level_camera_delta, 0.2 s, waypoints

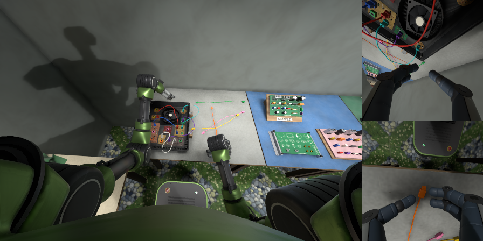R 211 786 233, -12 99 3, -99 -11 -12, 23, tips 0 -21 129, 12 19 131, -12 19 131. L -72 618 572, 57 81 15, -47 18 87, 28, tips 0 21 145, 12 -16 146, -12 -31 147. Base. Camera 802, 0 85 52, 100 0 0

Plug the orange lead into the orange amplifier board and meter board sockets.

R500512501501501500501t500500500i500500500m500500500 L494448500500500500501t500500500i500500500m500500500 B500500500
